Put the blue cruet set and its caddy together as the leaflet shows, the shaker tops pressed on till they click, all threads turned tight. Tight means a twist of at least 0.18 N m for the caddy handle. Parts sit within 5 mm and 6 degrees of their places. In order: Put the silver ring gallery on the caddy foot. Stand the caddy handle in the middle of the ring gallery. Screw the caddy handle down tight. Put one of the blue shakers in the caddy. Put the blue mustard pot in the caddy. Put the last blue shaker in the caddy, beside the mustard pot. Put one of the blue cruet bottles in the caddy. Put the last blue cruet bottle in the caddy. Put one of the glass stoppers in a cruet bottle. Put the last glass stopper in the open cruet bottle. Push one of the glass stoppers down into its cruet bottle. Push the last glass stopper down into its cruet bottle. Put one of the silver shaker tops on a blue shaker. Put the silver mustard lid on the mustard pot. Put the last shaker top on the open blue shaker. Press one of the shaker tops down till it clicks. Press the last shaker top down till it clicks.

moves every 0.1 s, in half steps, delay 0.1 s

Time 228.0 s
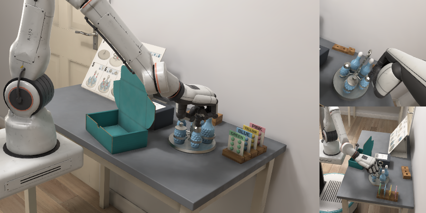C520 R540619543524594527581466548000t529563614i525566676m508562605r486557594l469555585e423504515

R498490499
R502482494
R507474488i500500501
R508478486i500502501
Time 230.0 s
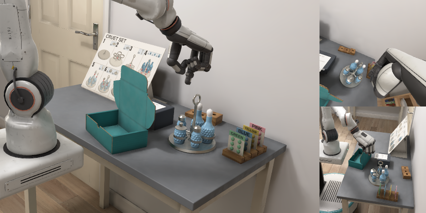C520 R527580537508599507586490551000t529563614i525568677m508562605r486557594l469555585e394504517

R484482498494498509500
R494506500
R498516499
R500510500499500502500
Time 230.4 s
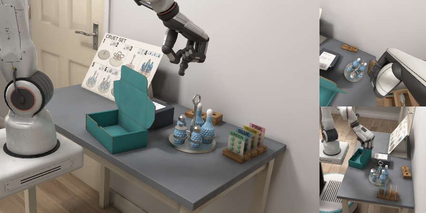C520 R521573536501600500586499551000t529563614i525568677m508562605r486557594l469555585e392504516

hold
hold
hold
hold
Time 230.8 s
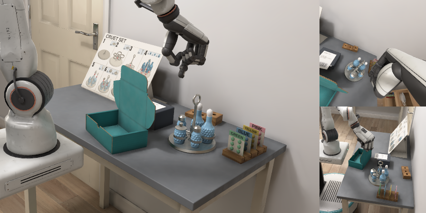C520 R521574536500600500586500551000t529563614i525568677m508562605r486557594l469555585e393504516

hold
hold
R500500500
hold
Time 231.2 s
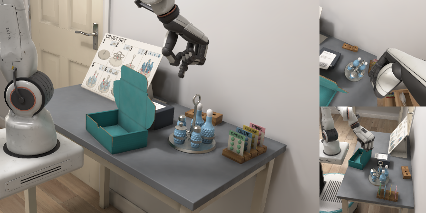C520 R521574536500600500586500551000t529563614i525568677m508562605r486557594l469555585e393504516

hold
hold
hold
hold
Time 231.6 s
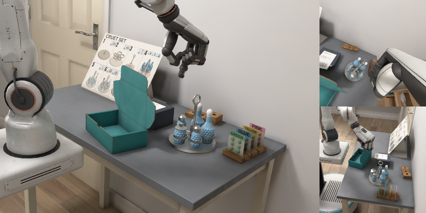C520 R521574536500600500586500551000t529563614i525568677m508562605r486557594l469555585e393504516

done
